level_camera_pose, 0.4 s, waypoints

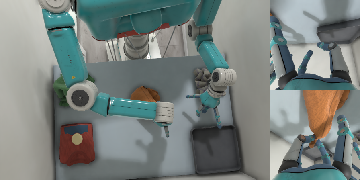R 125 985 -1, 10 99 -10, 97 -7 25, 1, tips 0 -7 121, 76 0 122, 0 8 122, -75 0 122. L 300 986 27, -18 77 -61, 79 48 38, 22, tips 0 17 123, 96 0 109, 0 -18 123, -96 0 109. Base. Camera 1932, 0 99 13, 100 0 0
R531746250510599490597493525001t500500500i500500500m500500500r500500500 L575746257482577439579548538022t500500500i500500500m500500500r500500500 B500500500

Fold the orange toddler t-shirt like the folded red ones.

R528737248517596480599484504000t500529473i501500499m500461457 Li499500501
